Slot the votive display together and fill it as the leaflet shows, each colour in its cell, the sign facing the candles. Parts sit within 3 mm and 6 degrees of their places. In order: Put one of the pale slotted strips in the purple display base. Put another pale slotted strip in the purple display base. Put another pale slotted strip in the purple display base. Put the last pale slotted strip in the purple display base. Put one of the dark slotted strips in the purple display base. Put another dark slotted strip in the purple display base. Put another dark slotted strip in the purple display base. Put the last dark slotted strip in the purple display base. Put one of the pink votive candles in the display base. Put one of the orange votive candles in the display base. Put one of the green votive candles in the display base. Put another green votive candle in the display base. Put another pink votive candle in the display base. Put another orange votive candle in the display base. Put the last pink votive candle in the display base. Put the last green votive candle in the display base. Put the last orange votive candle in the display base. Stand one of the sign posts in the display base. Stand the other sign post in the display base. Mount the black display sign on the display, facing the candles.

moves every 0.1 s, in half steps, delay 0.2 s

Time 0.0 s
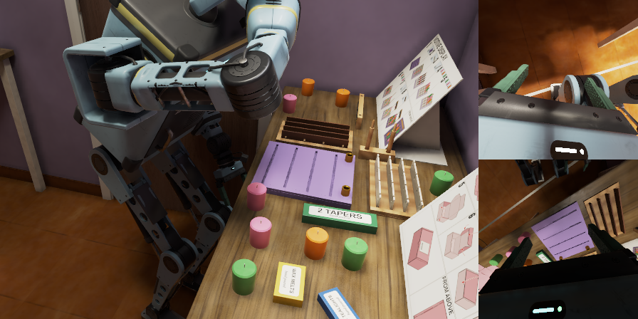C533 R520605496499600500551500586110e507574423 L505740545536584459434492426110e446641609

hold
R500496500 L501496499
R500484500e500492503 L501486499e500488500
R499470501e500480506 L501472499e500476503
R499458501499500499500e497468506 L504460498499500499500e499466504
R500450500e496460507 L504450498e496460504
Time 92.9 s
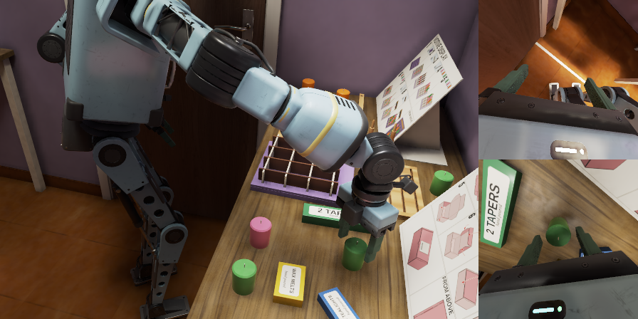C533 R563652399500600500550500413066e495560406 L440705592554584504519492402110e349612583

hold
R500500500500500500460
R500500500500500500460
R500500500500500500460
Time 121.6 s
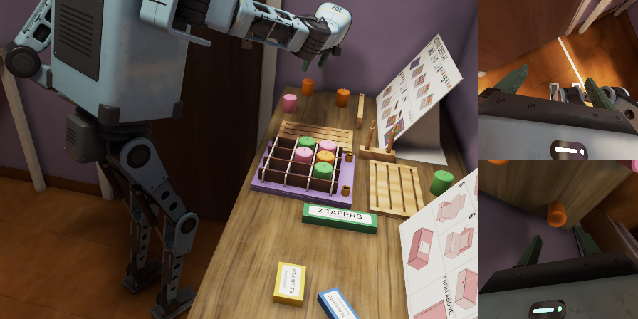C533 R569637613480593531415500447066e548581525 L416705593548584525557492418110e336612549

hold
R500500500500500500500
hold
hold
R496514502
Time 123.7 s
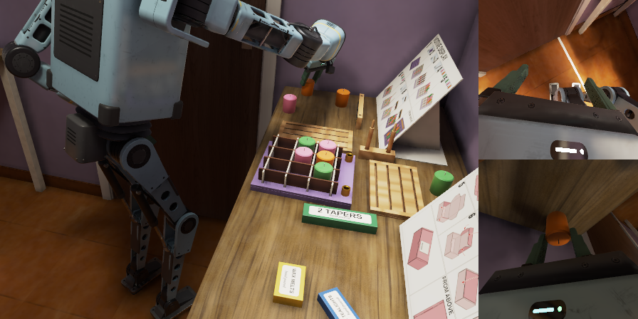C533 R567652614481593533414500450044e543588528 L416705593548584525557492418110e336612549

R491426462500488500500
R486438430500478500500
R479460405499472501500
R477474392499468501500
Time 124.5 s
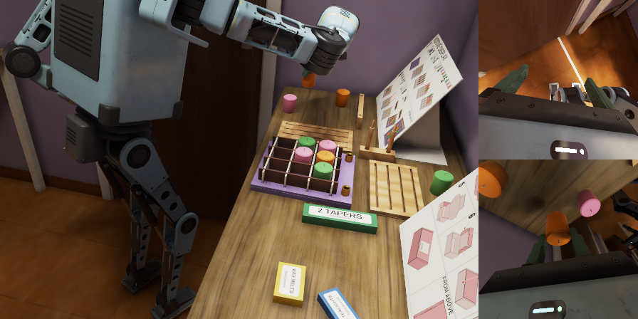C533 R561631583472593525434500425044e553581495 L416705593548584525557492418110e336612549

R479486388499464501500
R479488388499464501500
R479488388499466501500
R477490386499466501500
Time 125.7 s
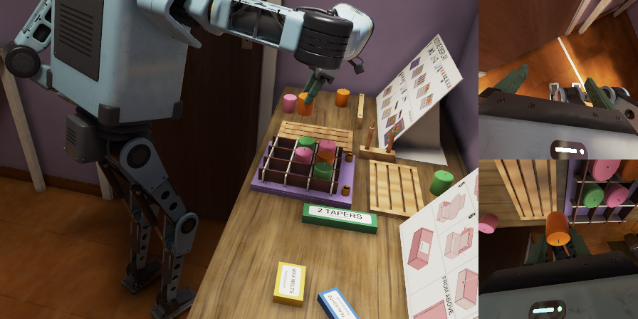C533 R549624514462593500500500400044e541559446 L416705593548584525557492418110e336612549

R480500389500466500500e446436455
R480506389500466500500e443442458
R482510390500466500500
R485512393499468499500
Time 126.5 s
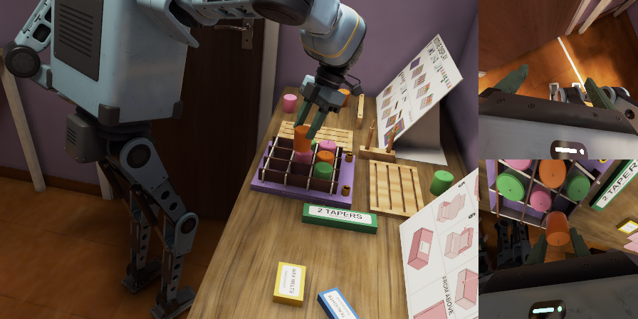C533 R542627467467592482547500412044e519532428 L416705593548584525557492418110e336612549

hold
hold
hold
hold
hold
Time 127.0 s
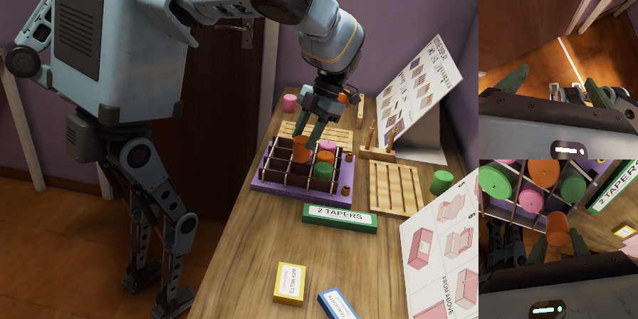C533 R542630465467593481549499413044e519532428 L416705593548584525557492418110e336612549

R501498501
hold
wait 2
R501508499500500503500
R503516497502500504500
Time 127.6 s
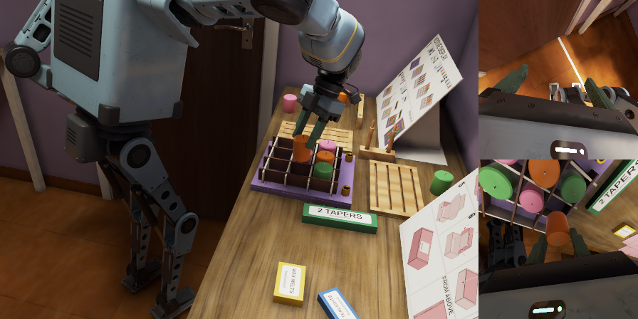C533 R542630466467593481549499413044e519533428 L416705593548584525557492418110e336612549

R501518499
R500518500
R500526500
R500532500
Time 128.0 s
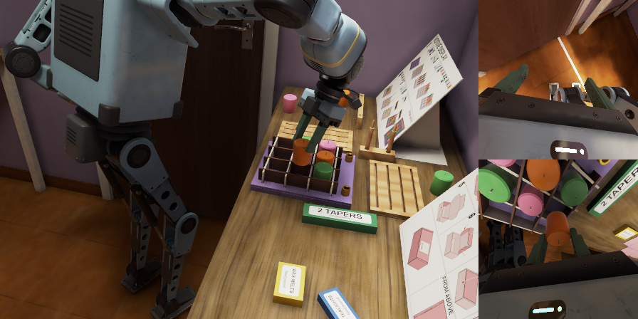C533 R542633465465592482549501413044e521534429 L416705593548584525557492418110e336612549

R501536499
R501534499
R500532500
R500530500
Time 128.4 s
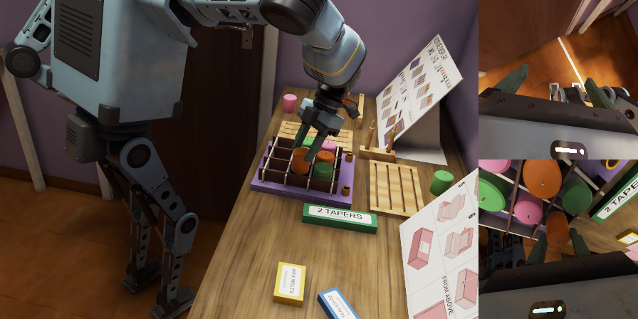C533 R542641465465592482549501413044e524538430 L416705593548584525557492418110e336612549

R500528500
R500522500
R499512501
R500504500
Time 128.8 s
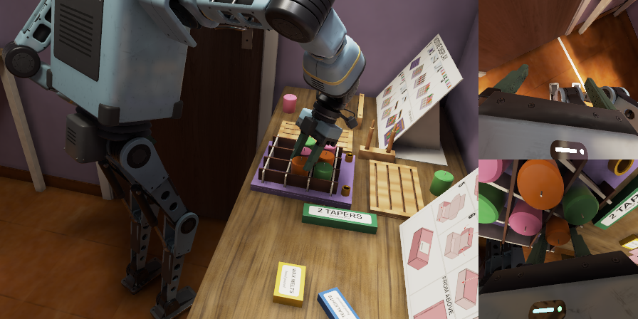C533 R542647465466592482549501413044e527541432 L416705593548584525557492418110e336612549

R500502500
hold
R500502500500500500513
hold
hold
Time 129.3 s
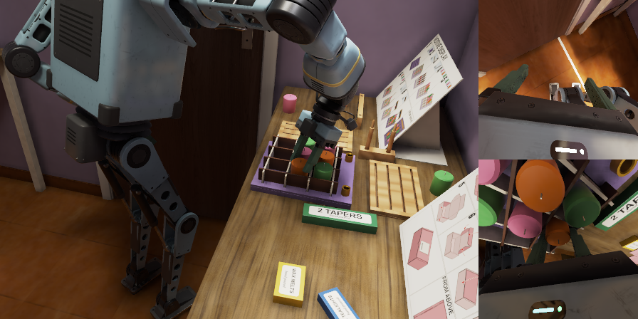C533 R542647465465592482549501413044e527541432 L416705593548584525557492418110e336612549

hold
R500496500
R500480500
R500462503
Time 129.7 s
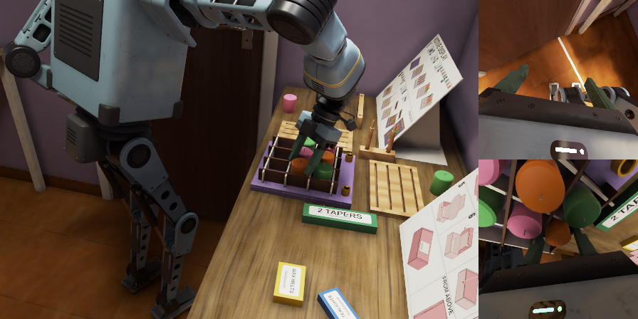C533 R542647465465592482549501413057e527541432 L416705593548584525557492418110e336612549

R499446518e480484487
R501440537
R504460569
R505488595500500500503
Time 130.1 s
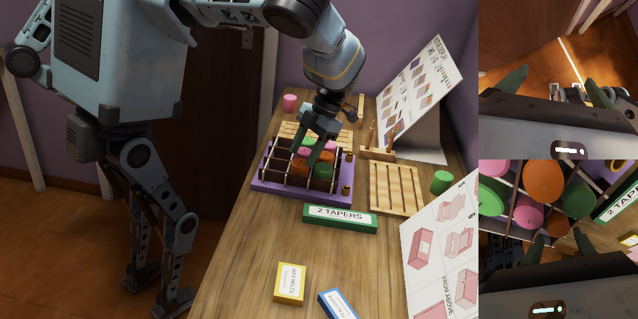C533 R542640466466592482549501413057e524538430 L416705593548584526557492418110e336612549

R507504607500498500500
R507504607
R507504607
R507504607
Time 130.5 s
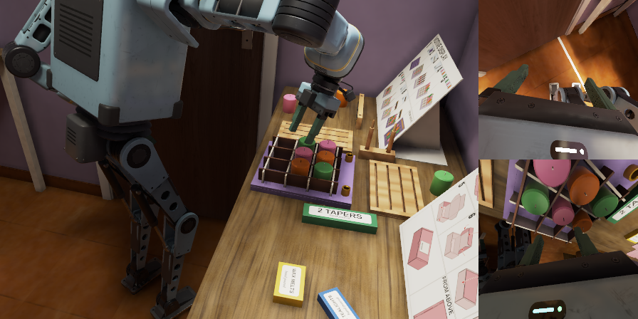C533 R543635488466592481549501413060e534550437 L416705593548584525557492418110e336612549

R508504609
R507502607499500499503
R506502609
R506504609e537554589
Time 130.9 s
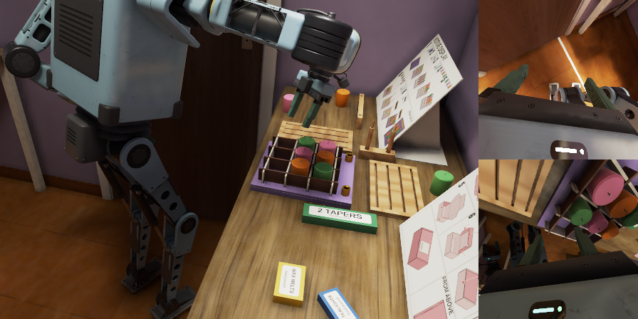C533 R544636511466592481549501413060e544566451 L416705593548584525557492418110e336612549

R508504609
R508502609501498499500
R507502607
R507504607
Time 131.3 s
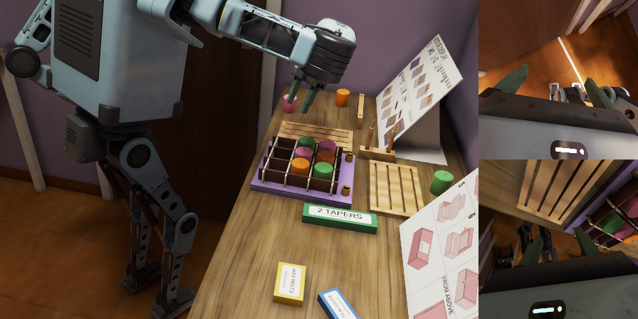C533 R545636531466592481549500413063e550574466 L416705593548584525557492418110e336612549

R507504607
R507504607500500500503
R507504604
R505506595
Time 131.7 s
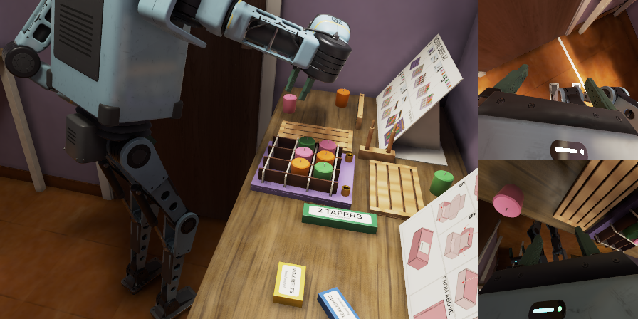C533 R547637557467592481550500413065e553583494 L416705593548584525557492418110e336612549

R502514565
R503524535
R502520513501500499500
hold
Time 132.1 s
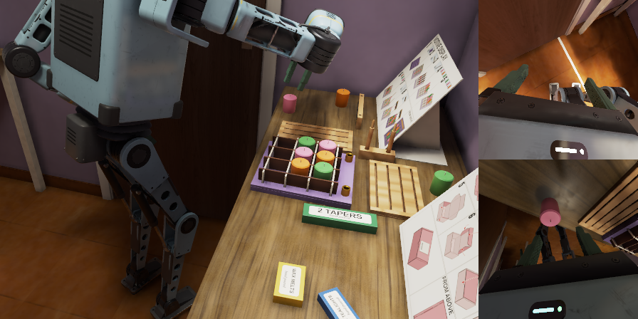C533 R547639575467592480550499413066e551584510 L416705594548584525557492418110e336612549

hold
hold
hold
R501500499
R500500497
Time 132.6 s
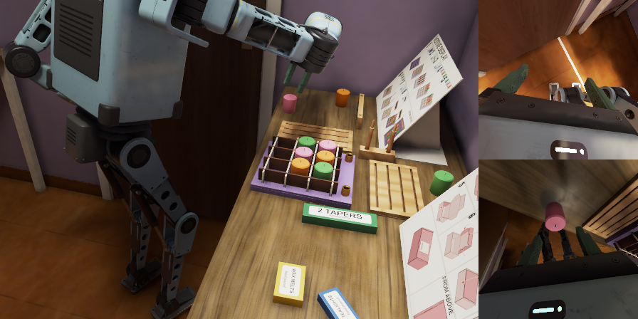C533 R547641576467592481550500414066e550585510 L416705593548584525557492418110e336612549

hold
hold
hold
R497514503
R493528505501500499500
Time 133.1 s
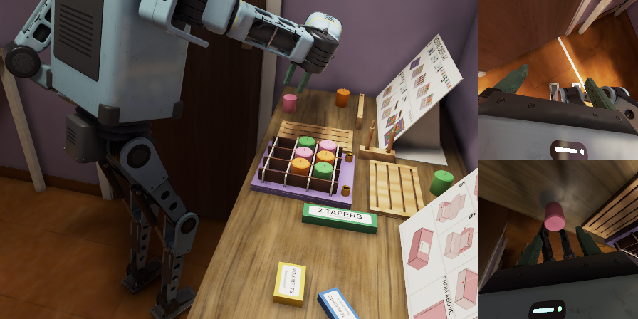C533 R547641575467592481550500413066e550585510 L416705593548584525557492418110e336612549

R492540503
R496540502
R499536501
R500526500
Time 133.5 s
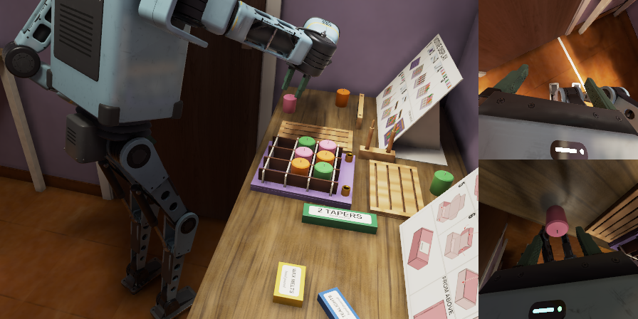C533 R546647576468593481550500413066e549587510 L416705593548584525557492418110e336612549

R500514500
hold
hold
R500500500500500500460
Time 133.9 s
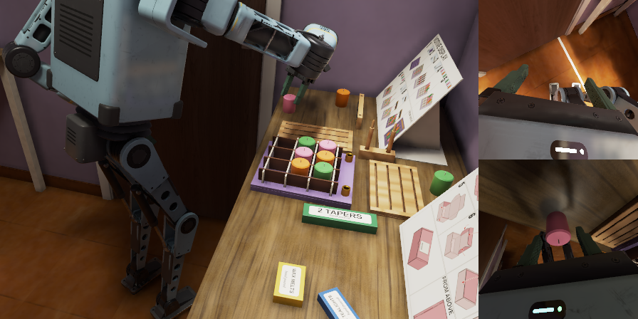C533 R546652576468593481550500414066e548589511 L416705593548584525557492418110e336612549

R500500500500500500460
R500500500500500500460
R500500500500500500460
R500500500500500500490
R500500500500500500490
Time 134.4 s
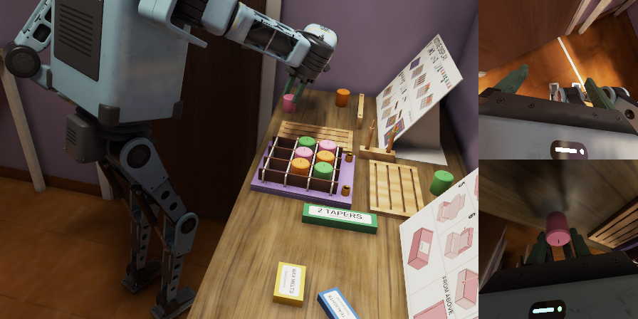C533 R546652576468593481550500414045e548589511 L416705593548584525557492418110e336612549

R500496500500500500490
R500480500
R500460497
R498440485
R493432463
R488448434
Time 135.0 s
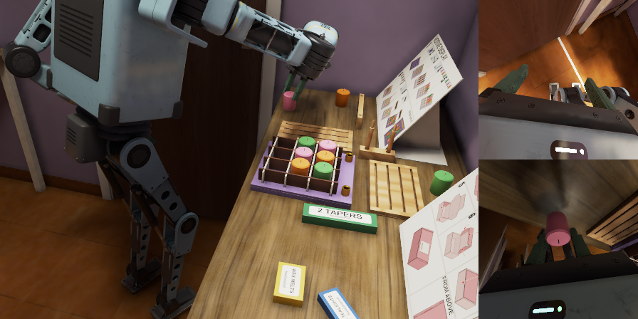C533 R546647575468593481550500413045e550586509 L416705594548584525557492418110e336612549

R482474407
R479488396
R480488395499500501500
R480488395
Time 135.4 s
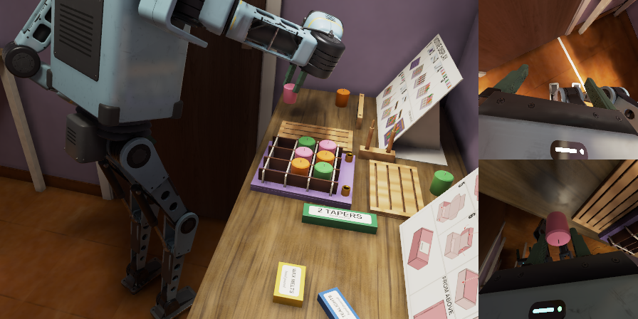C533 R544638563468593482550500413045e552583496 L416705594548584525557492418110e336612549

R480488395
R479490396499502501500
R479490396
R482488396
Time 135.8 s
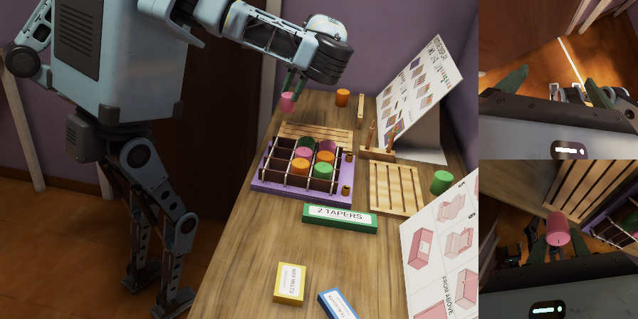C533 R540635540468593481550500413045e551578473 L416705594548584525557492418110e336612549

R482488396
R481488397
R479488396
R480488395
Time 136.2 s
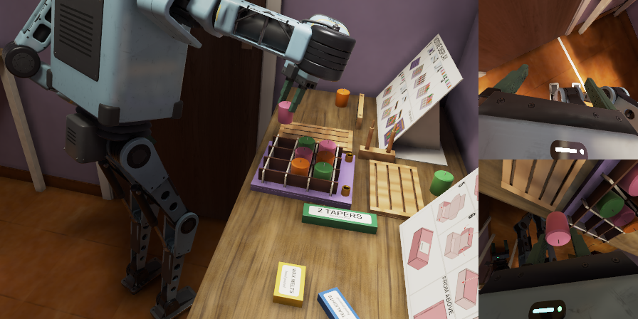C533 R536632515468593482549500413045e542562447 L416705593548584525557492418110e336612549

R482488396
R481488397e433418446
R481488397
R482488402500502500500
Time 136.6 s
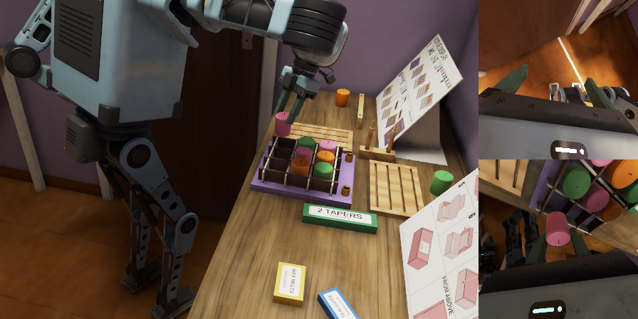C533 R532630495468593481549500413045e533548436 L416705593548584526557492418110e336612549

R484490411
R489502435
R493512461
R498512482
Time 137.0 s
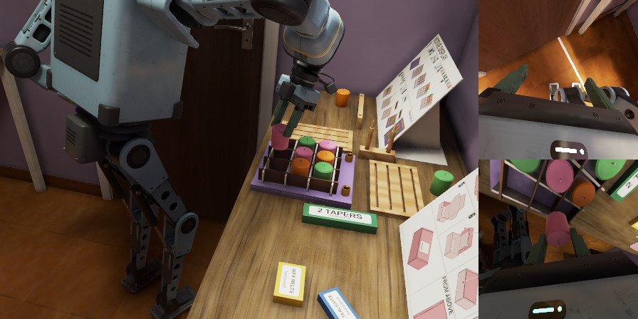C533 R529628474467593482549500413045e518532428 L416705593548584526557492418110e336612549

hold
hold
hold
hold
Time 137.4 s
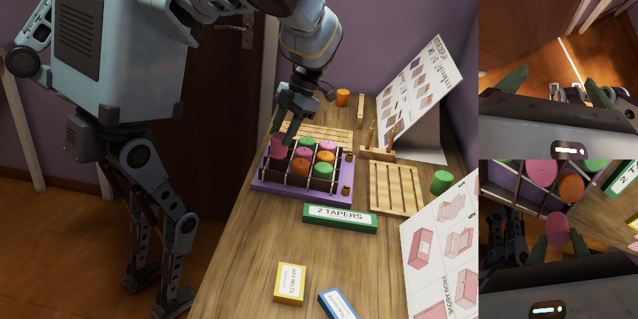C533 R528630469467593481549500413045e516529427 L416705593548584525557492418110e336612549

hold
R501500501
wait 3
R501506501
R501512501
R501516501
R501518501
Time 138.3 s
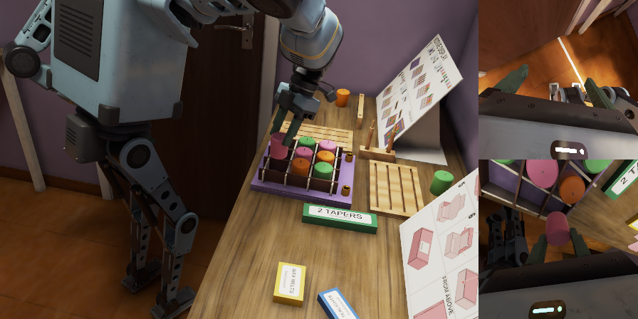C533 R528631469467593481549500413045e517530427 L416705593548584525557492418110e336612549

R500526500
R500532500
R500536500
R500536500
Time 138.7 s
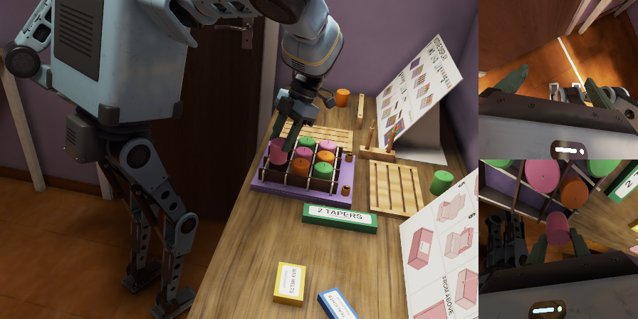C533 R528637469467593481549500413045e520533428 L416705593548584525557492418110e336612549

R501532499
R500528500
R500526500
R500524500
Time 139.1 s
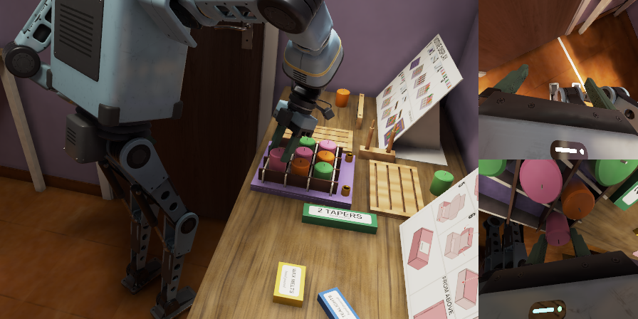C533 R528644469467593481549500413045e524537430 L416705593548584525557492418110e336612549

R500514500
hold
hold
R500502500501500499513
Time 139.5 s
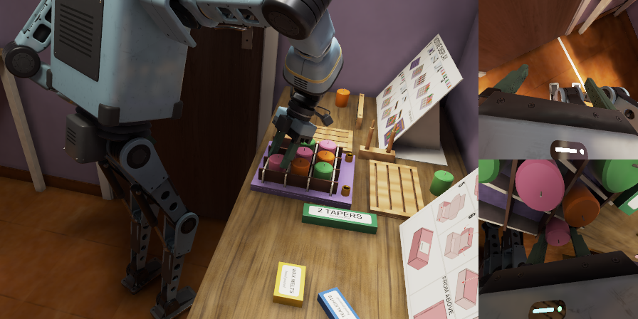C533 R528647469467593481549500413045e525539431 L416705593548584525557492418110e336612549

hold
hold
hold
R500488500
R500470500e483488489
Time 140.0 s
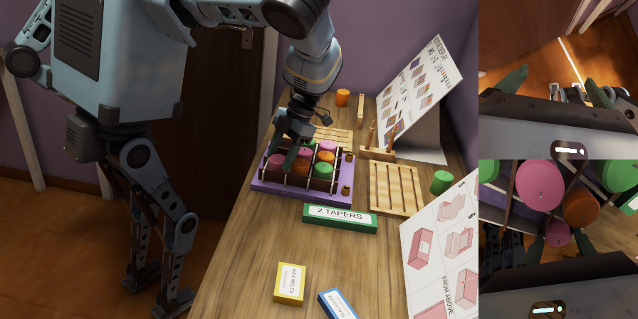C533 R528647469468593482549500413058e525538431 L416705593548584525557492418110e336612549

R513452501501502499500
R537442499503506494500
R566448496505508488500
R595464495508512483500
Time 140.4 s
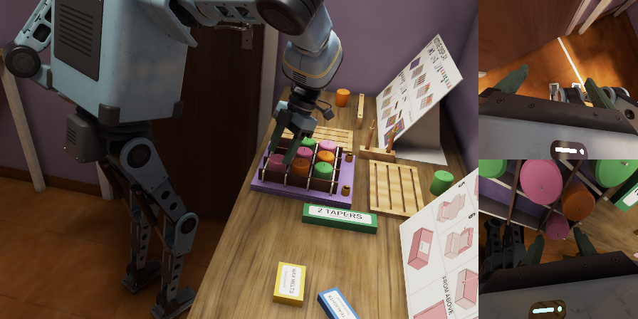C533 R529641469468593482548500412058e522536429 L416705594548584526557492418110e336612549

R610480496509514481503
R617490494509516478500
R619498495508516477500
R619504495506516476500e521532506
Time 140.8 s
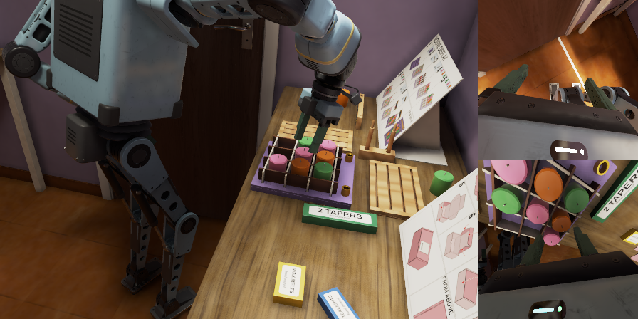C533 R551633468479597491539500408061e519534428 L416705593548584525557492418110e336612549

R619506493503516476500
R619508493503514476500
R619510493505514474503
R620510494505516474500
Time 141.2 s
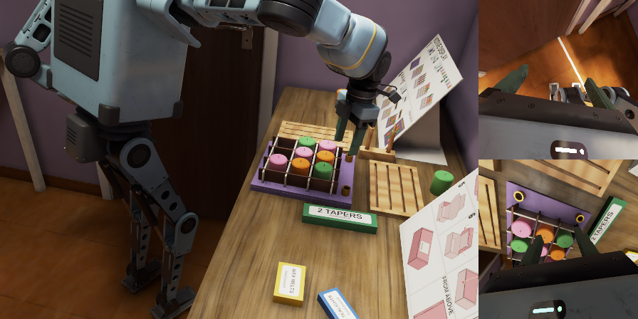C533 R576633467495600496528498404061e525541430 L416705593548584525557492418110e336612549

R620508494503516476500
R620506494503514476500
R619508493505514474500
R620508491505516474500
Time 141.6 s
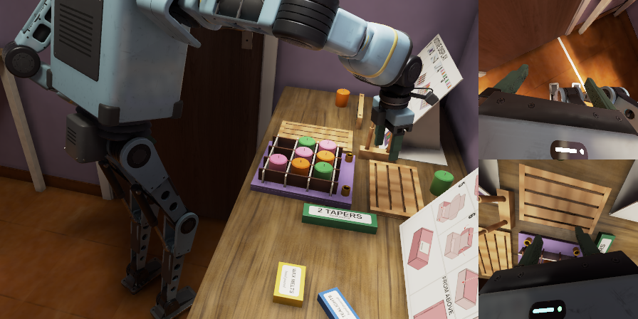C533 R601635466512599499516498401064e533549436 L416705593548584525557492418110e336612549

R617508491502516474500
R613506493503514476503
R592514495502512480500
R558524496501508487500
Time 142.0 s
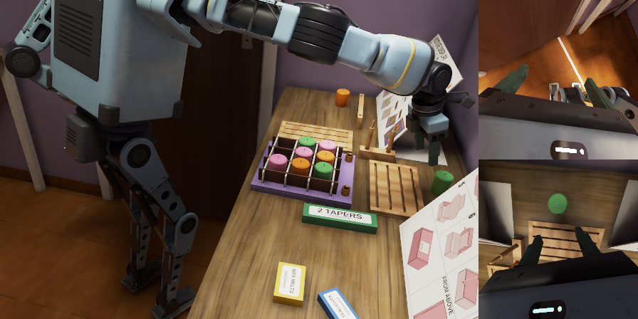C533 R623637465527596500506499400064e539557442 L416705593548584525557492418110e336612549

R528524499500504492500
hold
R500504500
hold
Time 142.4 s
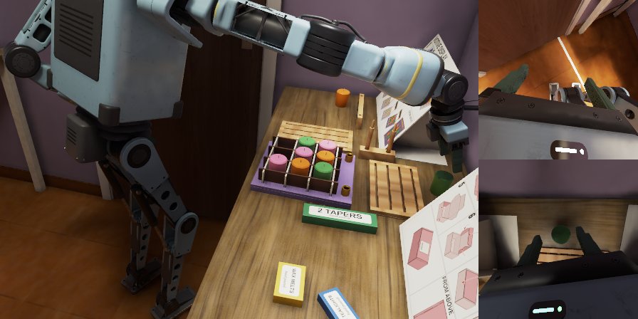C533 R637641464536593500500500400067e544565451 L416705594548584525557492418110e336612549

hold
R499516499
R496530499
R494542500
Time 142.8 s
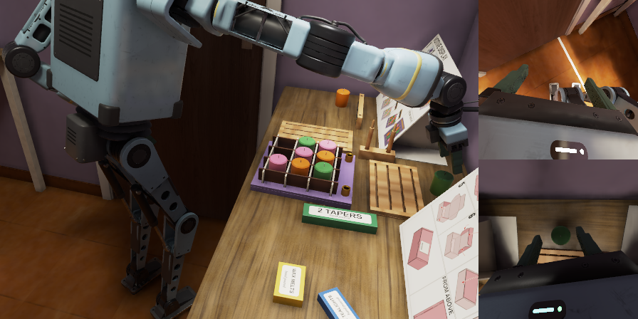C533 R637641464537593500500500400067e544565451 L416705593548584525557492418110e336612549

R496544499
R499538501
R500528500
R500514500
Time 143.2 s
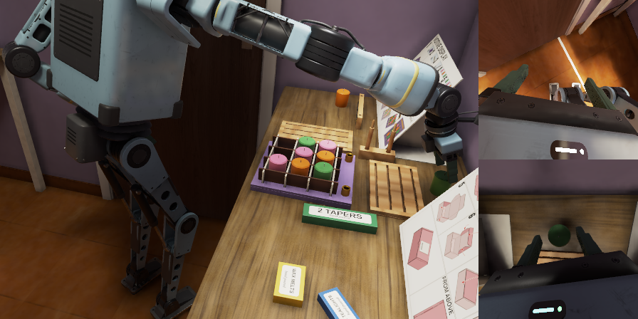C533 R636650464537593500500500400067e545569454 L416705593548584525557492418110e336612549

hold
hold
R500500500500500500460
R500500500500500500460
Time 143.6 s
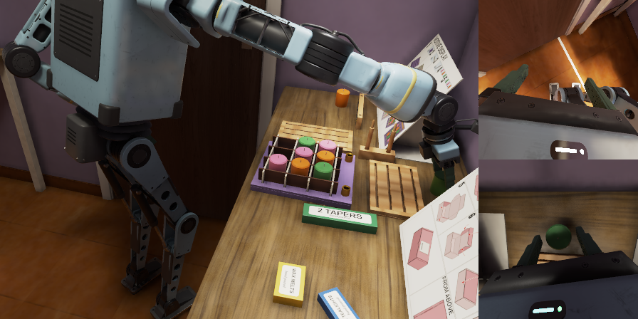C533 R636653464537593500500500400067e545570454 L416705593548584525557492418110e336612549

R500500500500500500460
R500500500500500500460
R500498500500500500490
R500480500500500500490
